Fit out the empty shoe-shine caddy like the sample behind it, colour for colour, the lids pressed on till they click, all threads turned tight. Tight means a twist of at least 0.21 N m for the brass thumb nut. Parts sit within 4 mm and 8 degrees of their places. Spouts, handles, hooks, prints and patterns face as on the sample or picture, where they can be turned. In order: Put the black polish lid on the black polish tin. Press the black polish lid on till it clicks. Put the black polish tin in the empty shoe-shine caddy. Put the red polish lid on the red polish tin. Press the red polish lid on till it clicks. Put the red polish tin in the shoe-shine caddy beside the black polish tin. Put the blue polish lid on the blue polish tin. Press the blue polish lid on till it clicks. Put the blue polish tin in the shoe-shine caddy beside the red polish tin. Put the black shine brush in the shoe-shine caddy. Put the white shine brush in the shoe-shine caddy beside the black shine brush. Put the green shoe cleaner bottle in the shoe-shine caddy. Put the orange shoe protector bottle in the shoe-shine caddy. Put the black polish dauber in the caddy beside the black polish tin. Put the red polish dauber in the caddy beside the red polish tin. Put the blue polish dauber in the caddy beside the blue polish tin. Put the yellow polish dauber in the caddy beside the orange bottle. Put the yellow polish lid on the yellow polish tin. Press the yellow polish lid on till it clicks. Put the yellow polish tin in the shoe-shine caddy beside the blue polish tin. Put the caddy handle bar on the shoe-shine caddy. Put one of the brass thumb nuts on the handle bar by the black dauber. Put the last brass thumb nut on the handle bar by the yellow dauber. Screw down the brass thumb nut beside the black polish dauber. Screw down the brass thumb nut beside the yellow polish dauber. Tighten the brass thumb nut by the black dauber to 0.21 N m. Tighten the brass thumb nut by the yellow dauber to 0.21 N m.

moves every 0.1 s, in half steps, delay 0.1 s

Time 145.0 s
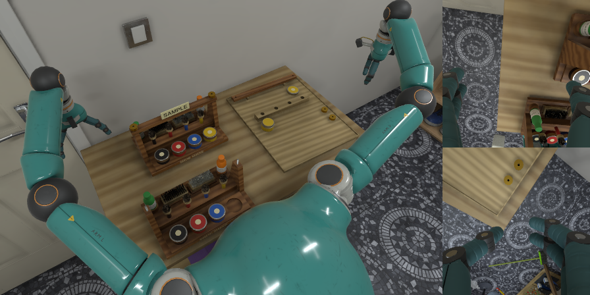C552 R634672464501600500539500592033t500474646i512524647m488525647e633640395 L395675392500600500582500558126t500575645i512426647m488426647e413639323

B492488522
B489481533
B486476543
B484471551
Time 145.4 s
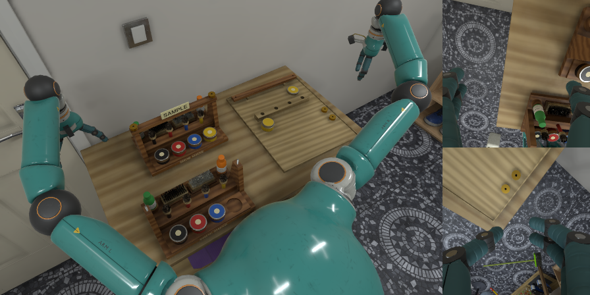C552 R628672471501600500532500595033t500474646i512524647m488525647e632640400 L395675381500600500577500564126t500575645i512426647m488426647e417639316

B482467558
B480465562
B480464565
B480463565
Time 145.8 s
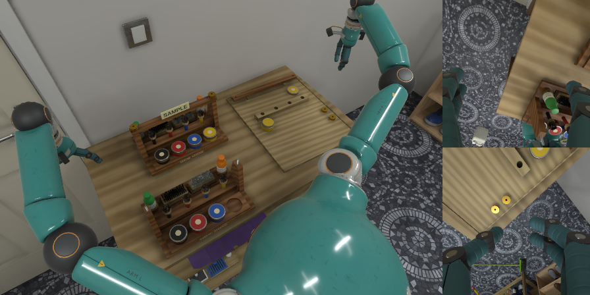C552 R612672487501600500515500599033t500474646i512524647m488525647e629640417 L398675357499600500565500576126t500575645i512426647m488426647e431639298

B480464563
B481467559
B484471552
B486475545
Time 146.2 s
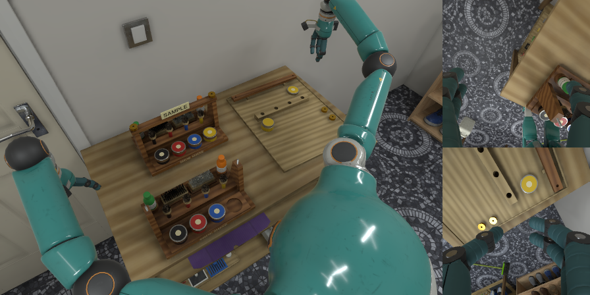C552 R592672499500600500497500600033t500474646i512524647m488525647e622640434 L406675333499600500550500587126t500575645i512426647m488426647e450639280

B489480535
B492487525
B496493513
hold
